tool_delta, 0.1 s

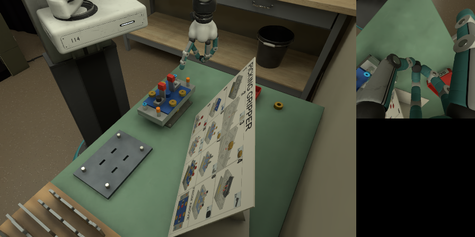R 80 522 806, 1 100 4, 81 1 -58, 13, tips 0 -14 146, 98 -32 141, 10 13 146, -7 11 146, -89 -29 145. Base. Camera 636, -1 73 68, 100 2 0

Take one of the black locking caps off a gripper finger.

R529505550500499500487t501519488i496501502m489483488r509487491l500500500 B500500500
